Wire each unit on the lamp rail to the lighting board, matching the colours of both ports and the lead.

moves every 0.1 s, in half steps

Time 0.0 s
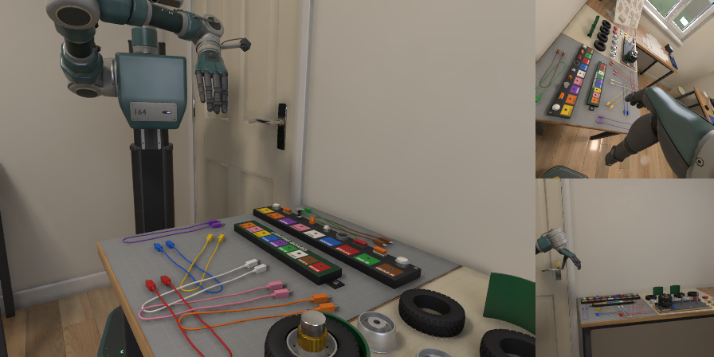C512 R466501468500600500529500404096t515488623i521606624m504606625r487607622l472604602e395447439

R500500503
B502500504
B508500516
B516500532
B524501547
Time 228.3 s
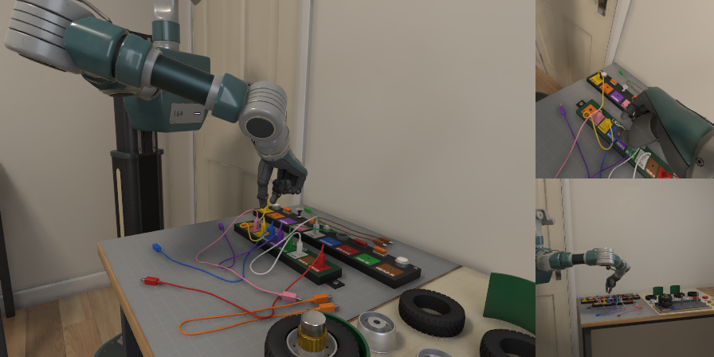C512 R499546416482597517560497580007t515531624i516563625m506544574r490540566l479539559e419474380

R498496448478490472500
R496498446478490472500
R498500448479490471500
R496500446480490472500
R496500446480490472500
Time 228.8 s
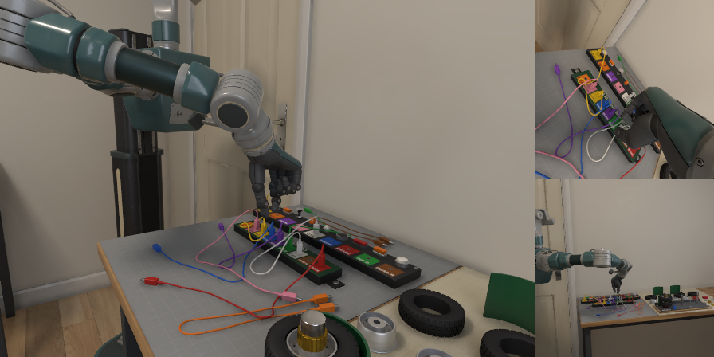C512 R499545400508600498551498586007t515531624i516563625m506544574r490540566l479539559e408475379

R496500446481490469500
R496500446481490469500
R495500445481490469500
R495504445483490468500
R496510446484490467500
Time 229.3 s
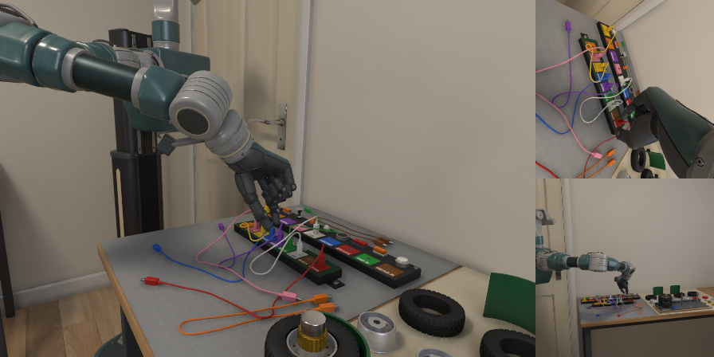C512 R500546384537592484542499591007t515531624i516563625m506544574r490540566l479539559e397480379

R496520446484490467500
R497538451484490467500
R497554461485488469500
R496560471485488469500
R496558481487490468500
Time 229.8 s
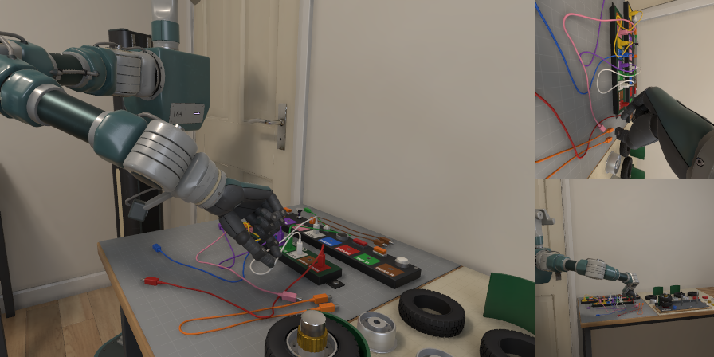C512 R500556372564574479533499595007t515531624i516563625m506544574r490540566l479539559e392488380

R495544489488492472500
R495528496491494480500
R498510501495496489500
R501502504
hold
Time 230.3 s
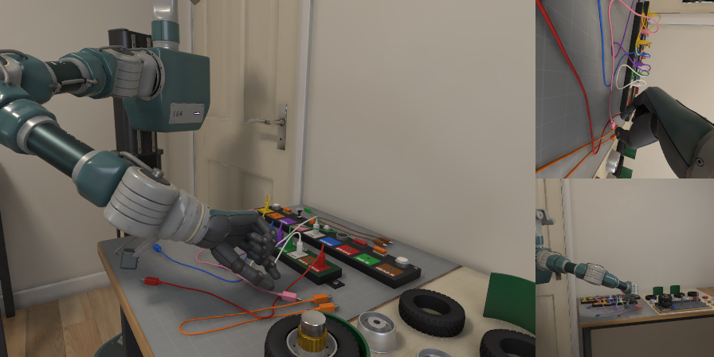C512 R500563370576562478528500596007t515531624i516563625m506544574r490540566l479539559e391494381

hold
hold
R510502500500502500500e515498497
R520506498
R522512497
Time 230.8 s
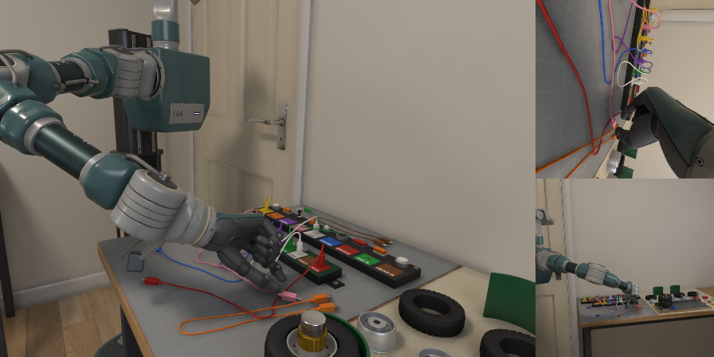C512 R503564369575562477529500596007t515531624i516563625m506544574r490540566l479539559e393494380

R516516498
R509516499
R504514502
R501510502
R500506500
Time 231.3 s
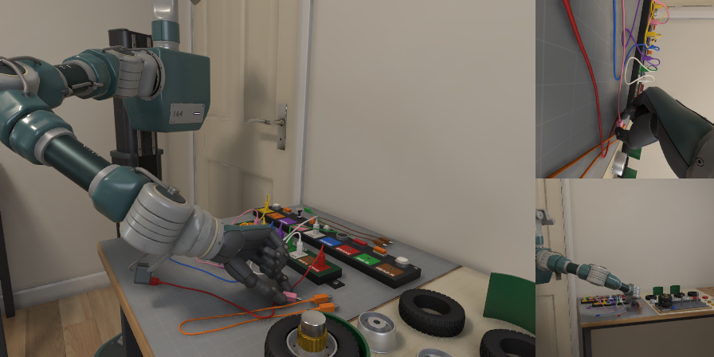C512 R505568368575562477529500596007t515531624i516563625m506544574r490540566l479539559e397497380

hold
R500500503
hold
Ri500499500
Rt500501500
R500500503t500504500i500496500
hold
R500500503i500496500
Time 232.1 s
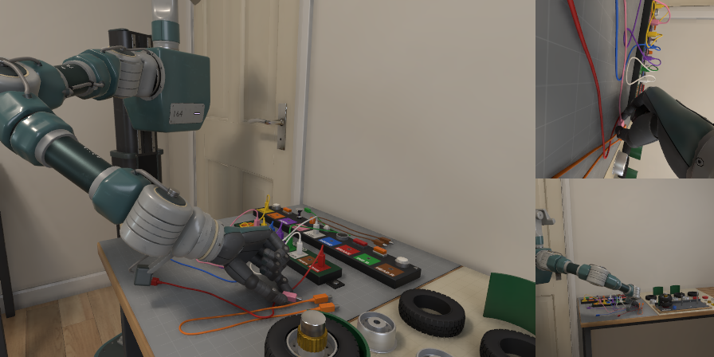C512 R505568369575562477529500596003t515534624i515561625m506544574r490540566l479539559e397497380

Rt500503500i501495500
hold
R498500501t500503500i501494500
Rt500503499i501494498
Rt501508498i502489497m500500497r500501498l500500498
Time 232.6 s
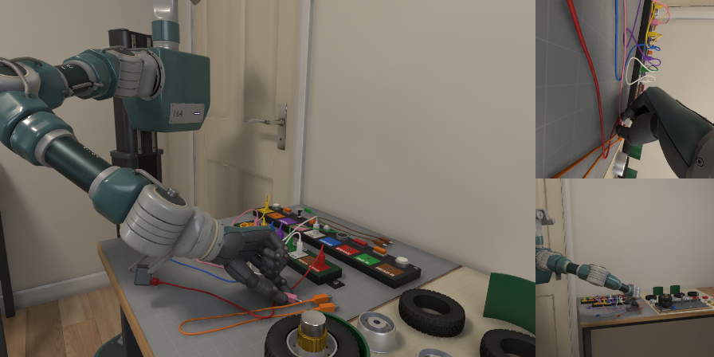C512 R505568369575562477529500596000t515536624i516558626m506544574r490540566l479539559e397497380

Rt501510497i502488496r500500497l501500497
Rm500500497r500500497
Rm500500497r500500497l501501497
Rm500500497r500500497
Rm500500497r500500497l500500498
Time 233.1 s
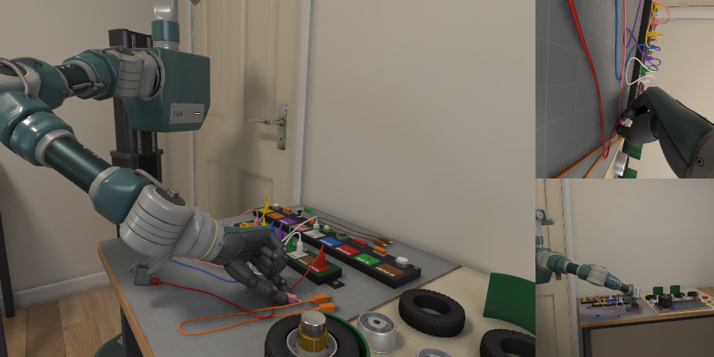C512 R505568369576562477529500596000t515536624i516557626m507544569r490540561l479540555e397497380

Rm500500497r500500497l500500498
hold
Rm500500497r500501498l500501498
hold
hold
